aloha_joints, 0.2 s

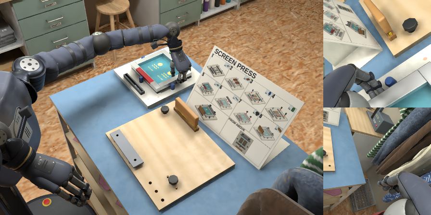R joints 121 59 -67 132 -80 105 -106, 362 -201 1199, 0 0 -100, 100 0 0, 96, tips 15 -12 123, 21 106 124, 4 106 125, -13 107 122, -28 104 102. L joints 70 62 -59 43 100 -83 -67, 550 572 909, -15 9 -98, -69 70 17, 19, tips 16 -29 124, 25 -63 125, 6 -64 125, -10 -43 56, -22 -41 51. Torso joints 662. Base. Camera 659 -585 1933, -10 68 -72, 99 15 0
[1.221, 1.074, -1.026, 0.751, 1.738, -1.453, -1.169, 0.20, 0.016, -0.029, 0.124, 0.025, -0.063, 0.125, 0.006, -0.064, 0.125, -0.010, -0.043, 0.056, -0.022, -0.041, 0.051, 2.115, 1.023, -1.176, 2.301, -1.402, 1.835, -1.851, 1.00, 0.015, -0.012, 0.123, 0.021, 0.106, 0.124, 0.004, 0.106, 0.125, -0.013, 0.107, 0.122, -0.028, 0.104, 0.102, 0.662, 0.000, 0.000, 0.000]

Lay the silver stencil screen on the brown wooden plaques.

[1.227, 1.070, -1.029, 0.749, 1.732, -1.456, -1.164, 0.04, 0.020, -0.063, 0.109, 0.022, -0.047, 0.119, 0.005, -0.048, 0.118, -0.010, -0.043, 0.056, -0.021, -0.041, 0.051, 2.114, 1.024, -1.175, 2.301, -1.402, 1.835, -1.852, 1.00, 0.015, -0.012, 0.123, 0.021, 0.106, 0.124, 0.004, 0.106, 0.125, -0.013, 0.107, 0.122, -0.028, 0.104, 0.102, 0.662, 0.000, 0.000, 0.000]
